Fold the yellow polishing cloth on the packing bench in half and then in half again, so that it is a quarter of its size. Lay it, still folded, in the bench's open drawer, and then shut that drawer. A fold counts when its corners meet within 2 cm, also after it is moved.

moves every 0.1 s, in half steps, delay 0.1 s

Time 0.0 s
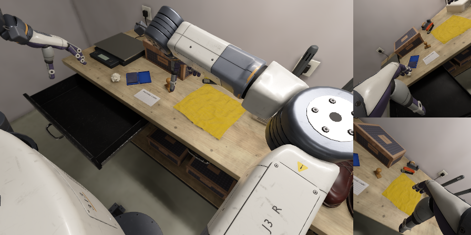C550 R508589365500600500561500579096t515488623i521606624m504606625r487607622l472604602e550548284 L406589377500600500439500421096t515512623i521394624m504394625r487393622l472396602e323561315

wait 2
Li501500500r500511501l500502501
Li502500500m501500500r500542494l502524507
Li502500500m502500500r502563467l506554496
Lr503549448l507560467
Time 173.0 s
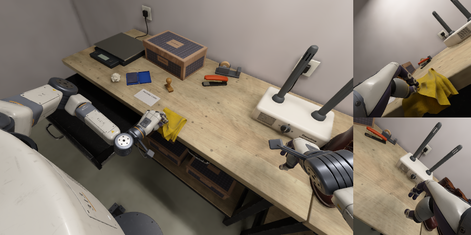C550 R591621307504600508555491583033t515522625i524571625m506571625r490540566l479539560e574562200 L491649367545567559460574447000t515462625i525453625m508451627r490457556l478458551e391612368

L503506505
L506506511
L511506516
L517506521
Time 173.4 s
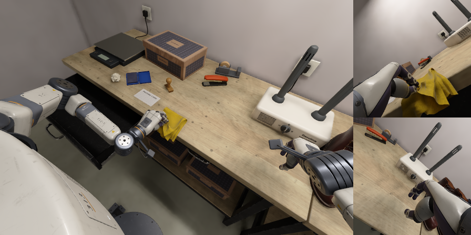C550 R591621307504600508555491583033t515522625i524571625m506571625r490540566l479539560e574562200 L492649368545567559460575447000t515462625i525453625m508451627r490457556l478458551e391612368

L518506524
L516506523
L515506519
L511506516
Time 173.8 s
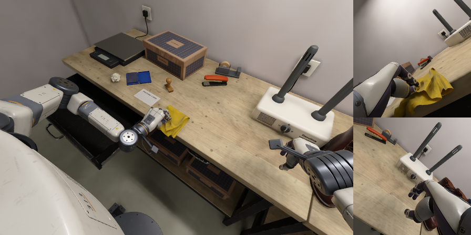C550 R591621307504600508555491583033t515522625i524571625m506571625r490540566l479539560e574562200 L495649372545567559460574447000t515462625i525453625m508451627r490457556l478458551e393611369

hold
hold
L502506502
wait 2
L500490500e503488507
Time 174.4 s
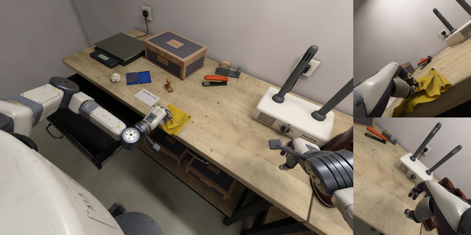C550 R591621307504600508555491583033t515522625i524571625m506571625r490540566l479539560e574562200 L496649374545567559460574447000t515462625i525453625m508451627r490457556l478458551e393611369

L498474500
L491464496505500497500
L479464490509500494500
L470470485512500492500
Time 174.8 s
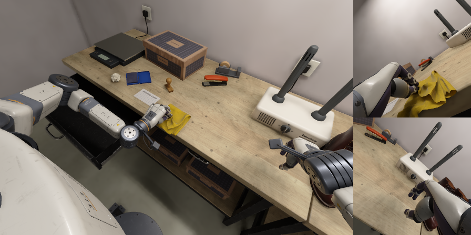C550 R591621307504600508555491583033t515522625i524571625m506571625r490540566l479539560e574562200 L495645373546566560460575447000t515462625i525453625m508451627r490457556l478458551e392609370

L466478484512502492500
L468486484512500492500
L475490483509500494500
L481494482e492500499
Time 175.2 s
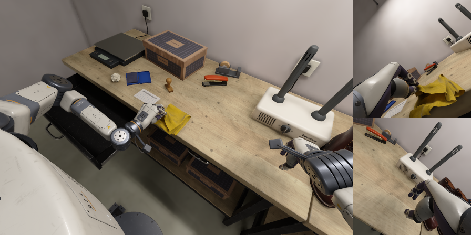C550 R591621307504600508555491583033t515522625i524571625m506571625r490540566l479539560e574562200 L489639370549558565464581454000t515462625i525453625m508451627r490457556l478458551e387609369

L484496485
L488500486
L488502486
L494502491
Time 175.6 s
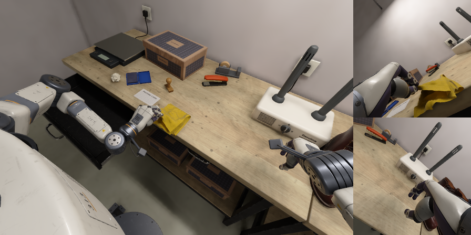C550 R591621307504600508555491583033t515522625i524571625m506571625r490540566l479539560e574562200 L485638367550556566465583456000t515462625i525453625m508451627r490457556l478458551e385609369

hold
L500500500
L500500500
hold
L498506498
L495516495
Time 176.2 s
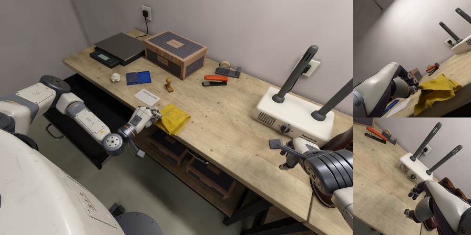C550 R591621307504600508555491583033t515522625i524571625m506571625r490540566l479539560e574562200 L484638366550556566465583456000t515462625i525453625m508451627r490457556l478458551e385610368

L491526492
L491528494500500498500
L493528495
L495526495e505508497
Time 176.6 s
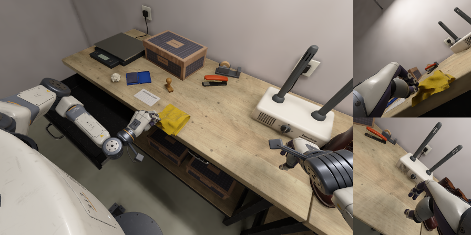C550 R591621307504600508555491583033t515522625i524571625m506571625r490540566l479539560e574562200 L483644364551556566466583456000t515462625i525453625m508451627r490457556l478458551e384612367

L496522497
hold
L498502500
hold
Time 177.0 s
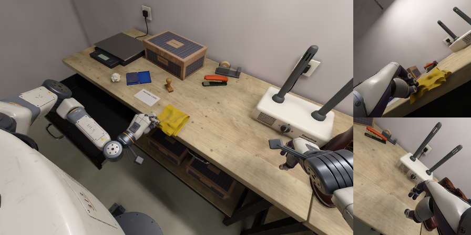C550 R591621307504600508555491583033t515522625i524571625m506571625r490540566l479539560e574562200 L482647364551556566466583456000t515462625i525453625m508451627r490457556l478458551e385613366

hold
Lm498507496
L502498502t501493497i499498500m498501497r500501502l500501501
Lt500505499i501488502m499488500r501504504l501502505
L502496500t500513499i501481501m499481500r500502508
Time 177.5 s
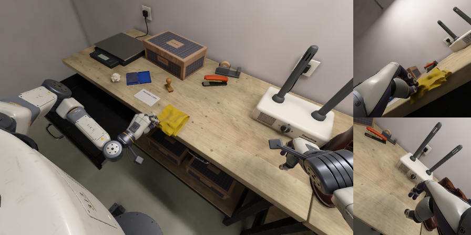C550 R591621307504600508555491583033t515522625i524571625m506571625r490540566l479539560e574562200 L482647364551556566466583456000t515462625i524452625m507449626r490458557l478459552e384613366

L498496498t500515500i500483500m500483500l501501506
L497494495t500510500i500486499m500490499r500500504
L493494493i499492499r500500502l500500502
L492492490l500500501
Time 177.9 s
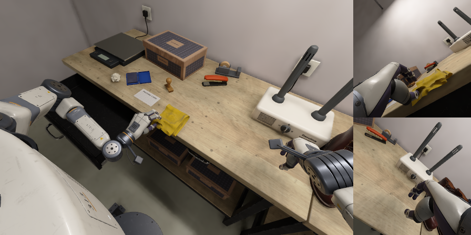C550 R591621307504600508555491583033t515522625i524571625m506571625r490540566l479539560e574562200 L482646364551556566466583456029t515476624i524432626m506431625r490460565l479461559e384613366

L490490486r500500501
L489488484
L492492488
hold
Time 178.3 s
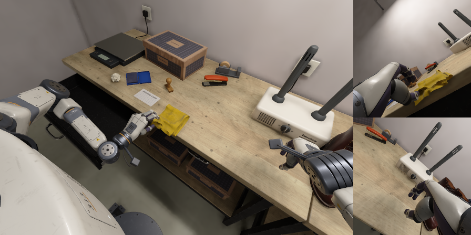C550 R591621307504600508555491583033t515522625i524571625m506571625r490540566l479539560e574562200 L479644361551556566466583456032t515477624i524430625m507430625r490460566l478461559e383613366

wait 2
L498506500t500511500i500489500m500489500
L494512497502498498500
L492516499504498499500
L492518499504500499500i500497500
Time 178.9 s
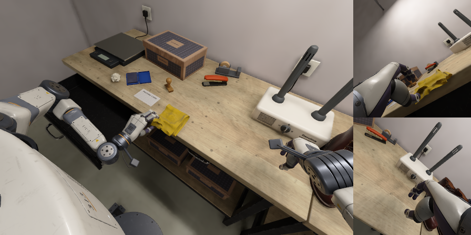C550 R591621307504600508555491583033t515522625i524571625m506571625r490540566l479539560e574562200 L479645360551555566467583456048t515484625i524422625m507421625r490460566l479461559e383614365

L494520499503500496500
L496520499503500496500e504504499
L498518502502500498500
L497518504504500499500
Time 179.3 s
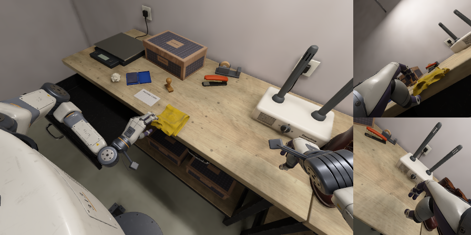C550 R591621307504600508555491583033t515522625i524571625m506571625r490540566l479539560e574562200 L478649360551553568468585458054t515487624i524419625m507419625r490460566l479461559e383615364

L498518502
L498516502502500498500
hold
hold
